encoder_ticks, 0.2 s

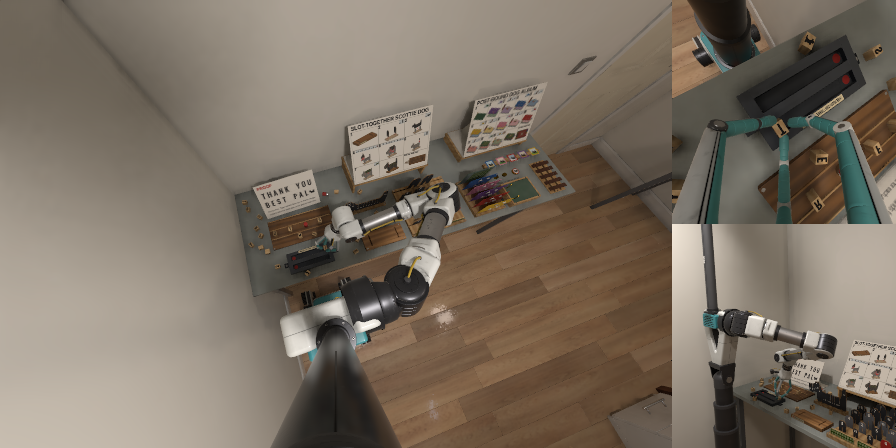R joints 70 52 -112 135 58 -53 58, 335 -58 33, -6 34 -94, 87 48 12, 21, tips 0 -19 199, 11 7 197, -16 9 199. Torso joints 481. Base. Camera 29 -26 1140, 34 -11 -93, -31 -95 0
2849,2643,770,3579,2706,1440,2709,21,0,-19,199,11,7,197,-16,9,199,481,0,0,2048

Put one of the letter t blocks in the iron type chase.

2852,2641,772,3580,2709,1437,2711,21,0,-20,199,11,6,197,-17,9,199,481,0,0,2048
